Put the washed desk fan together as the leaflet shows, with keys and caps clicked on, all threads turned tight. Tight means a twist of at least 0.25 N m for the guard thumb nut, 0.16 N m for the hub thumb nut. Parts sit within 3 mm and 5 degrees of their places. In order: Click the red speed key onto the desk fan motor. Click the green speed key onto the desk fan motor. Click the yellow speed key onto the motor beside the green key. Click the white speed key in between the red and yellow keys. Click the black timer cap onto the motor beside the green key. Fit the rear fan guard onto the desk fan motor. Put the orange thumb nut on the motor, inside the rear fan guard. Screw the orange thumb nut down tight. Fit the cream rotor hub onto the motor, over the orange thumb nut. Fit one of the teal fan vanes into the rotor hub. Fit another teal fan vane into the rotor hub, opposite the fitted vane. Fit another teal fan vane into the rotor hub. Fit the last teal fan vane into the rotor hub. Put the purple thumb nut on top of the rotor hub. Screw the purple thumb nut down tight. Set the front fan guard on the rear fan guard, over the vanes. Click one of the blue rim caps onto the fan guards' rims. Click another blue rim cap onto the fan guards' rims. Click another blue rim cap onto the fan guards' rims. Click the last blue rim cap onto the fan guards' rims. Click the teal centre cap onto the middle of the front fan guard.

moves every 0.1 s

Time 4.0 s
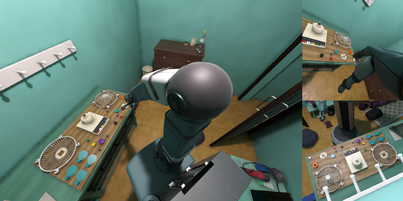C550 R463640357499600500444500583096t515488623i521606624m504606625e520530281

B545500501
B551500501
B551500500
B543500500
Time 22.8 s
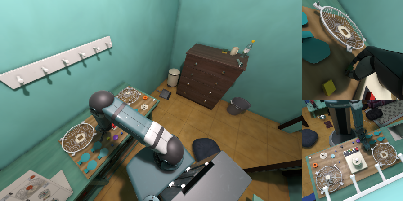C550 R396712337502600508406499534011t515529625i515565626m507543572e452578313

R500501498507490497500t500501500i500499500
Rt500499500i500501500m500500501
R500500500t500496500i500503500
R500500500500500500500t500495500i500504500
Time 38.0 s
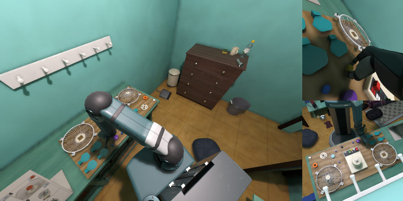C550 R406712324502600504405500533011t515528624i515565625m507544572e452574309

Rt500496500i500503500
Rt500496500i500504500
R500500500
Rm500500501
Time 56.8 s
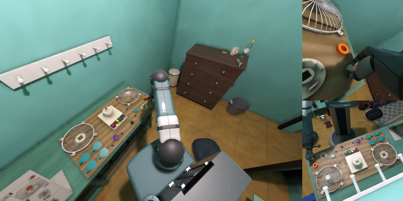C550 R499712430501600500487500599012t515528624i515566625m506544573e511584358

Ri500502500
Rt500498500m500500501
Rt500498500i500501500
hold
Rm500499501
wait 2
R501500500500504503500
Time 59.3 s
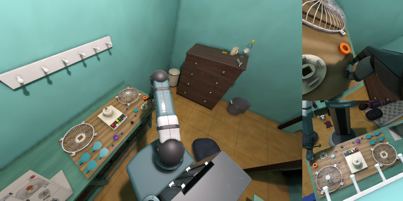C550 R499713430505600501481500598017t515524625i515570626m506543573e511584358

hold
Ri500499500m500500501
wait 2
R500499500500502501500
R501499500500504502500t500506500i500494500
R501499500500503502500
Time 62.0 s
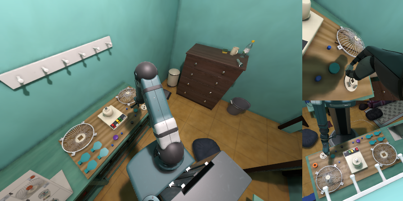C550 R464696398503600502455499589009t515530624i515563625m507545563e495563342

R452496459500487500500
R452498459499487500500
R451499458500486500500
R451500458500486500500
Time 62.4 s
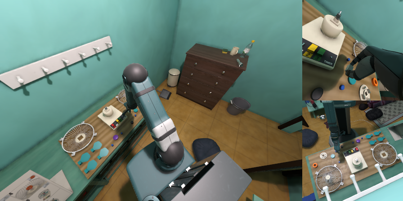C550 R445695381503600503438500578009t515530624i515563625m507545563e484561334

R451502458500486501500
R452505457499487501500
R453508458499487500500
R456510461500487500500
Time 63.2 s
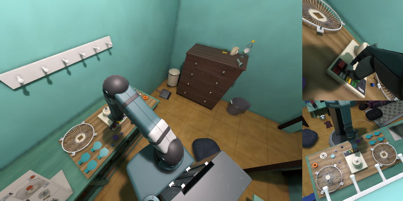C550 R418702357502600503419499558009t515530624i515563625m507545563e466566323

R499500498
hold
R500501500
R500503500
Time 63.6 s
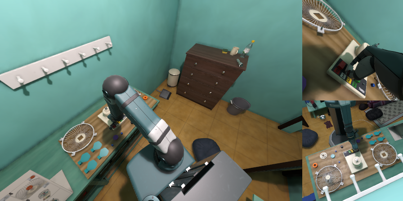C550 R418702357501600503419499558009t515530624i515563625m507545563e466567323

R500505499500501501500
R500506499
R500505500
R500503500
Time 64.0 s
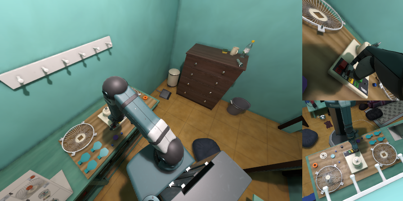C550 R418704357501600503419499559009t515530624i515563625m507545563e465568324

hold
hold
hold
R500505500499501500500t504530488i506470487m500500501
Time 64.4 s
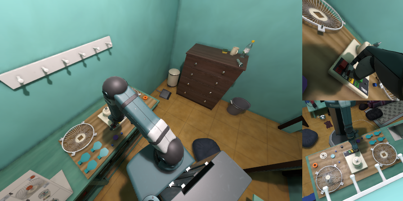C550 R418705357501600503419499559009t515530624i515563625m507545563e465569324

R501510500498503501500t505539481i508461479
R501513500498504502500t505540480i508460478
R501514500498504501500m500501500
R500514500498502500500
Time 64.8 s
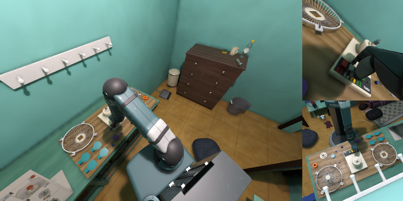C550 R417707358498600501423498563008t513531624i516563625m507545563e463571326

hold
hold
R500504499501497498500
R500497498502494497500
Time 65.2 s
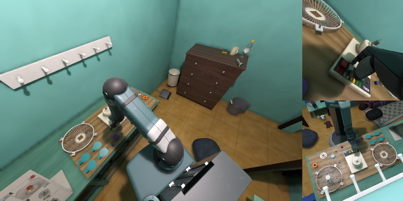C550 R418706357499600502421499561008t514531624i516563625m507545563e464570325

R500497499502495497500
R500497499501498499500
hold
hold
R500499499t502522493i503478492
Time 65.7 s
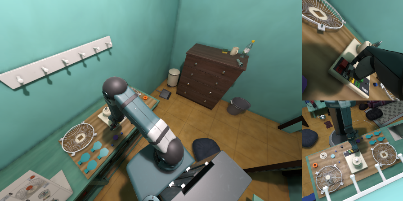C550 R418706357501600503419499559008t514531624i516563625m507545563e465569324

Rt500501500i500499500
R500492499t500498500i500502500
R501485499t500500499i501500500
R506481501500501500500t500498499i500501499
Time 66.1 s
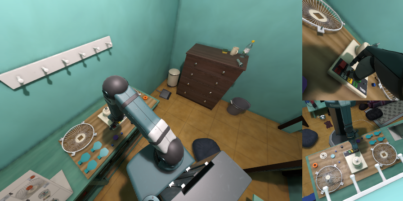C550 R418702357501600503419499559010t514530624i516565626m507545563e466567324

R514482502500503500500t500493500i500505500m500499502
R528488506499506500500t501491501i500507500m500500502
R541496508499509500500t501494501m500500506
R551503510499511500500i500503500m500500506
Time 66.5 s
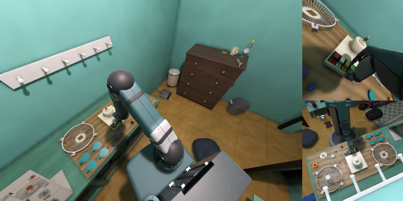C550 R431698359501600502426499567021t515522625i516571626m507545567e472561324

R554508511499513500500m500500506
R553512511499513500500m500499505
R550514510499513500500
R542512509499511500500m499499503
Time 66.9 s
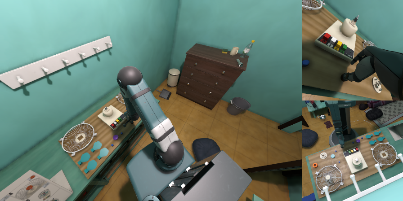C550 R452703363500600500439500579021t515522625i515572626m507544573e479562332

R530509507500508500500
R517505504
hold
hold
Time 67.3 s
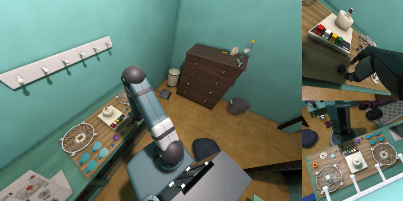C550 R458705365500600500443500582021t515522625i515572626m506543574e482564336

hold
hold
R494508497500498500500
R489515493500497500500
R491518494
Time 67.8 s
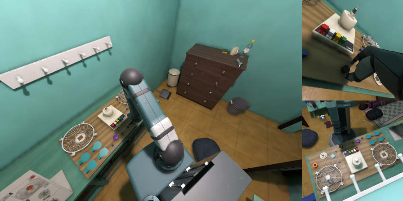C550 R455709363500600500441500581021t515522625i515572626m506543574e480567337

R496516498500499500500
R500510500
hold
hold
Rt500506500i500494500
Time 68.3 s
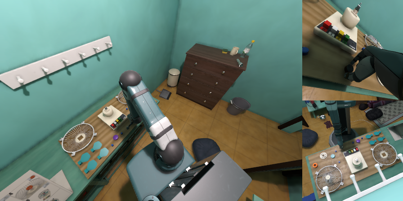C550 R455712363500600500441500580021t515522625i515572626m506543574e478571339

hold
Rt500506500
Rt500505500i500494500
Rt500504499i500495499
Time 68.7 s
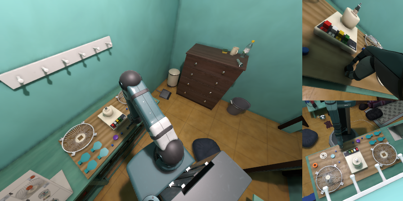C550 R455712363500600500441500580013t515527625i515567626m506543574e477571339

Rt501511497i501488497m500500497
Rt502518494i503482494
Rt502520493i503481493m501500497
Rt502520494i503480493m501500497
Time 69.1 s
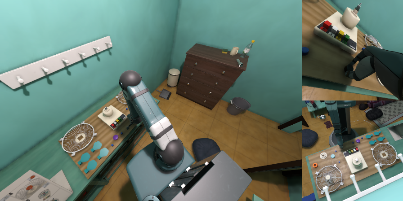C550 R455712363500600500441500580011t515528624i516565625m506544571e477571339

Rm500500497
Rt502520494m500500497
Rm500500497
hold
R499498500m500500497
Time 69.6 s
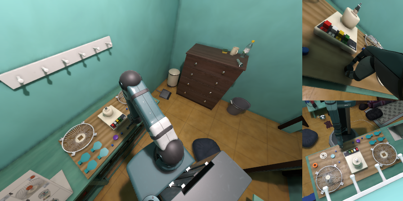C550 R455712363500600500441500580011t515528624i516565625m507544567e477571339

R495489502
R490479506500499500500m500500497
R478474513500497500500
R467475520500496500500
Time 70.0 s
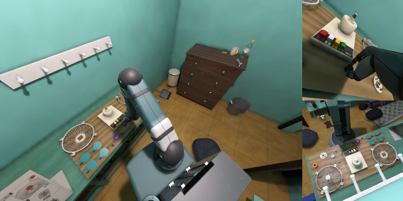C550 R448704367500600500438500579011t515528624i516565625m507544564e479565335

R460481524500496500500m500501499
R459489524500496500500
R467499519500497500500
R478505512500498500500
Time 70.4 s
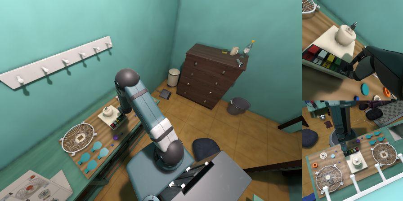C550 R434700375500600500435501576012t515528624i516565625m507545563e476565332

R489505506
R496502502
hold
hold
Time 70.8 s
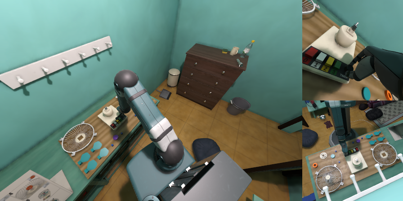C550 R432701376500600500434500575012t515528624i516565625m507545563e475567333

R499502500502497499500
R499505500502495498500
R499507500
R500506500501499499500
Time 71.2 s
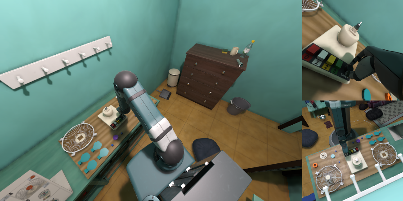C550 R431704376502600502431500572012t515528624i516565625m507545563e474568333

R500503500
R500501500500500500500
R500501500
hold
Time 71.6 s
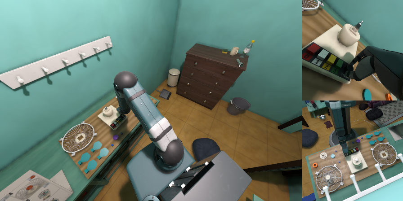C550 R431704376502600502431500572012t515528624i516565625m507545563e473569334

hold
hold
R500505500t505531488i504471488
R500511500t506540481i506462480
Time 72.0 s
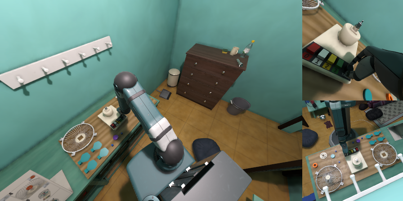C550 R431705376502600502431500572011t515528624i516564625m507545563e473570334

R500514500i507461480
R501517499t507541480
R501517500t505540481i507462480
R501516500
hold
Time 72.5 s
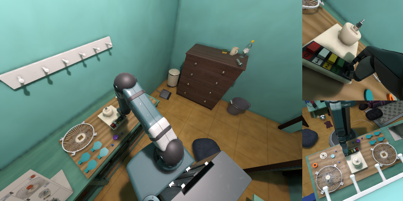C550 R430706377502600503431499572011t514529624i515564625m507545563e472571336

hold
R501510499
R501505499
R501501500
R501497499
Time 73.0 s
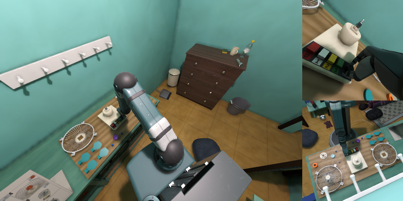C550 R431705376502600502431500572011t514528624i515564625m507545563e473570334

R501496499
hold
hold
R500498500t502522493i503479492
Rt500499500i500499500
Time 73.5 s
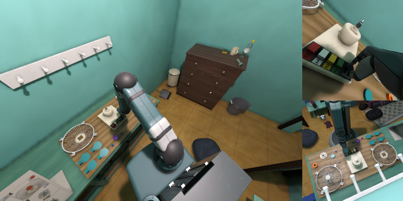C550 R431705376502600502431500572011t514529624i515564625m507545563e473570334

R501492500t500498500i500502500
R501486500t500496500i500504500
R501488500t500493500i500506500m500500502
R500495500t500494500i500505500m500499505
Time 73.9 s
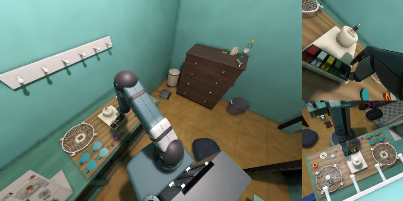C550 R431701376502600502431500572019t514523624i515570625m507545564e474567333

Rt501497500m500500506
Rt501500500m500500506
Rm500500506
Rt500497501i500505501m499499508
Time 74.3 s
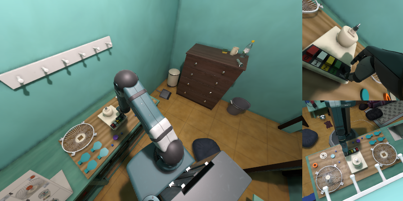C550 R431701376502600502431500572021t515522624i515572625m507544572e474567332

Rt500487502i500516502m499501522
Rt500475501i501526501m497528546
Rt500471498i504524499m497552547
Rt500478497i503518497m497554531
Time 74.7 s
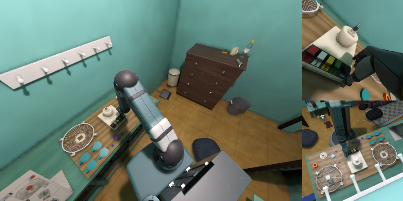C550 R431701376502600502431500572077t515496625i517599626m503576622e475567332

Ri505509497m500536510
Rm501520500
hold
R499499498t500505501i501497500m501495499
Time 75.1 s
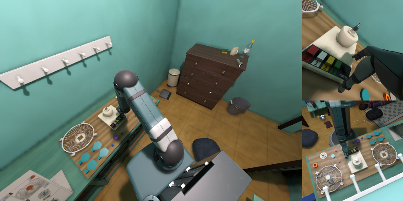C550 R431701376502600502431500572096t515488623i521601626m504605625e475567332

R492495490501497501500t500516501i500491500m500489500
R483492479502494502500m500488500
R473491465504491504500t500512500m500488500
R465493456505489506500t500511500i501494499m500488500
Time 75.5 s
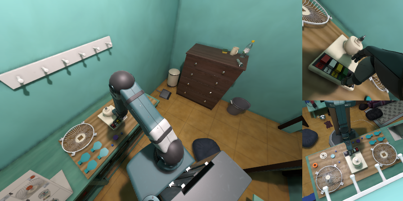C550 R423698366498600506424494565071t515505624i521592626m504589625e472564328

R461495450506487508500t500513500i500490500m500488500
R460497449506487510500t500513500i500489500m500488500
R460498449506488511500t500511500i500489500m500488500
R460500448505488511500t500509500i500489500m500488500
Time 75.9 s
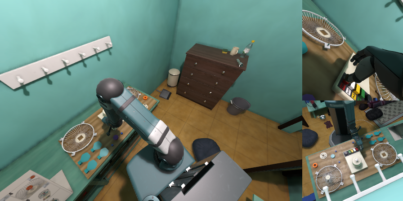C550 R407697346482598513416478549043t515519624i521579626m504574625e463566318

R460501448505487511500t500509500i500488500m500488500
R459502449504487511500t500509500i500487500m500495500
R459503451503488511500t500508500i500493500m500495500
R461504454502489510500t500504500i500493500m500496500
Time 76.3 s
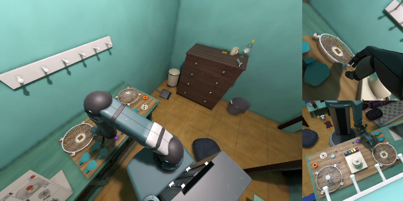C550 R390697326465593514413463532023t515528625i521566626m504566626e453572307

R468506462501491507500t501500500i500497500m500499500
R476507474500494504500t501508498i500492498m500497499
R487505486500497502500t500501500i500498500m500499500
Rt500507498i500495498m500497499
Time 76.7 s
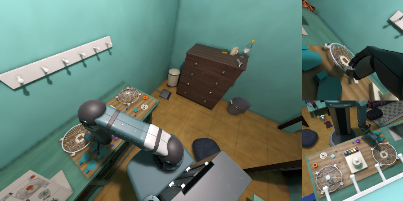C550 R381700316460591512413458525014t515532624i521561625m504563625e448578301

Rt500498501i500502501m500500501
Ri500502500
R499501500t500497501i500502501m500501500
R496506501t500499500m500499499
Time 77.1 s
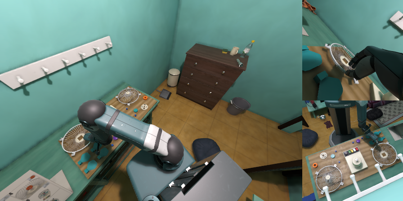C550 R381700316459591512413458525016t515531624i521562625m504563625e447578301

R494512501t500501500
R493515501t500501500m500499500
R494514501
R495513502
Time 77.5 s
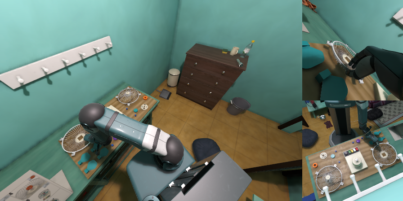C550 R378706317459591511413458525015t515532624i521562626m504562625e445583302

R494512502
R494512502
R495510501
R497506501
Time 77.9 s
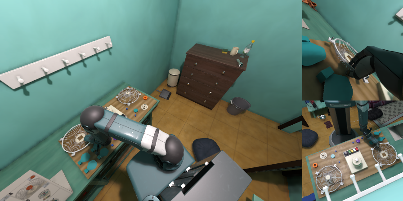C550 R376710317459591512413458525015t515532624i521562626m504562625e443588302

hold
hold
Rt500505500i500494500m500495500
hold
Rt500505500i500494500m500495500
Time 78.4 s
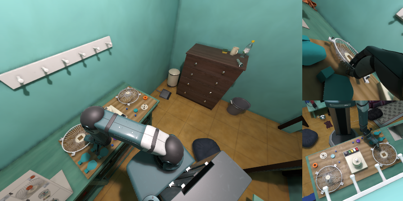C550 R376711317459591512413458525008t515535624i521558626m504558625e443589302

Rt500505500i500494500m500495500
R501501500500500500500t500504500i500499499m500495500
Rt499500500m500495500
R500501500t500504498i500494498m500499499
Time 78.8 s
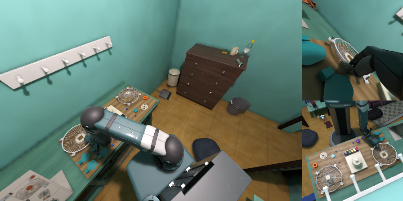C550 R376711317459591512413458525004t515537625i521556626m504555626e443589302

R500500500t501511496i499490497m500498498
Rt502517494i499487496m500496497
Rt501517494
Rt501515495m501495498
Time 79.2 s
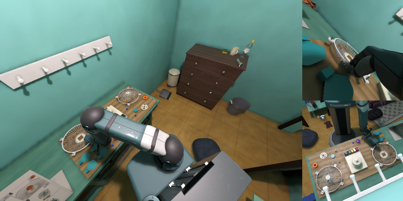C550 R376710317459590512413457525000t516539624i521554626m504554625e443589302

hold
hold
R501496500501500504500
R501490500503500509500
R502485500504500513500
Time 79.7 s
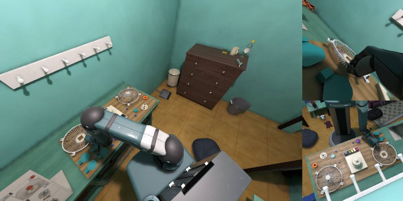C550 R376709317453587513416451524000t516540624i521554626m505554625e443590302

R503481500505500516500
R504479500505500516500
R504478501504500515500
R504476502504501513500
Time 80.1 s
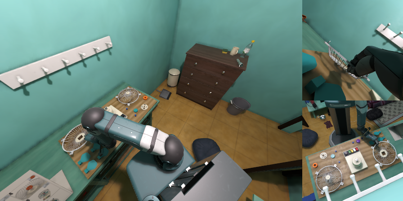C550 R377700318435574519429433521000t516542624i521553625m505553625e442592303

R505474503503501511500
R506470505504501511500
R507467507504502512500
R509465510503502510500m500494497
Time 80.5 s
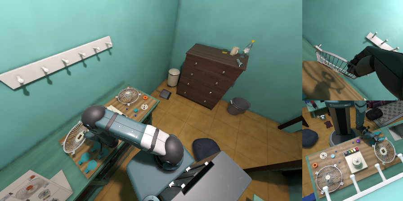C550 R379687320425562523441421518000t514541624i521553625m505555626e444589304

R511466512502503506500
R513468514501503503500
R514471517500504501500
R515475519500505501500t504513495m500492495
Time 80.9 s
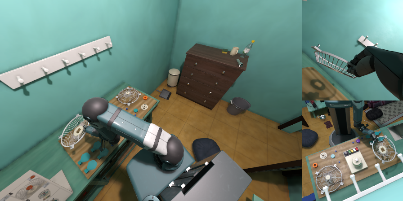C550 R384674326423558528446418520000t514541624i521552625m504555626e449578306

R518478522500505501500
R521481525500506501500
R523483527500507500500
R525486530501508500500
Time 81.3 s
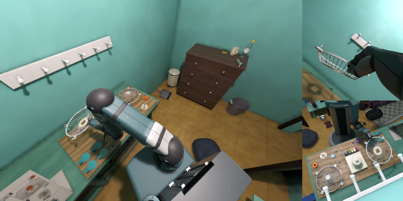C550 R392666336426558534448419525000t514540624i521552625m504554625e455570310

R527489533501509501500
R529493535500509501500
R530496536500510501500
R529499535501510501500
